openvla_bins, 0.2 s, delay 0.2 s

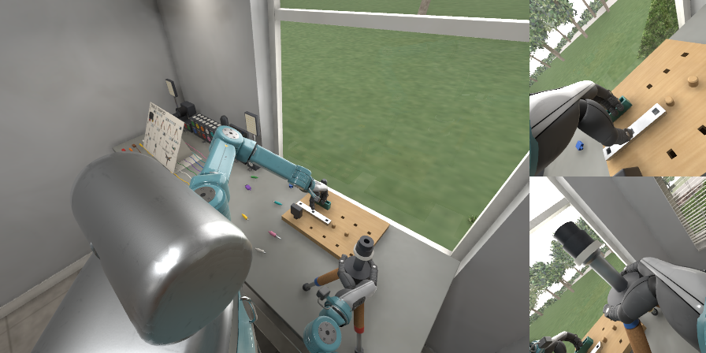R 247 229 680, 10 -58 81, 99 3 -10, 34, tips 16 22 123, 24 73 124, 7 68 124. L 221 116 1033, 5 79 62, -74 45 -50, 38, tips 15 -20 124, 24 -73 125, 6 -73 125. Base. Camera 863, -6 -76 -65

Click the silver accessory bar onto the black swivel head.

128 128 128 128 128 128 50 128 128 128 128 128 128 128 128 128 127 131 131 129 125 127 101 128 128 128 128 128 128 128 128 128 128 128 128
